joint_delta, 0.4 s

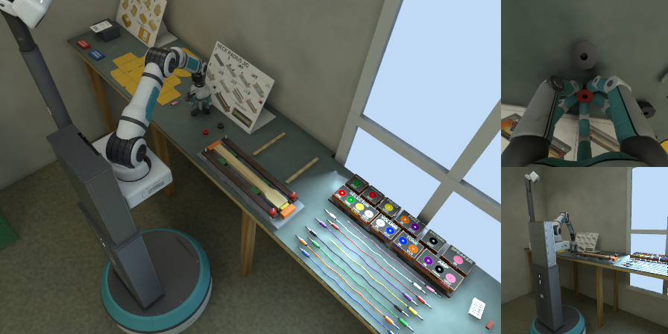R joints -28 58 76 0 47 -19, 626 305 16, 0 0 -100, 67 74 0, 24, tips 0 -19 146, 18 -6 145, 12 17 145, -12 16 145, -18 -6 144. Torso joints 754. Base. Camera -278 -961 1446, 45 43 -78, 73 -69 3

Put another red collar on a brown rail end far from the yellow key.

R501474510500516504484t500507496i490503496m495492496r506493496l508502497 B500500500
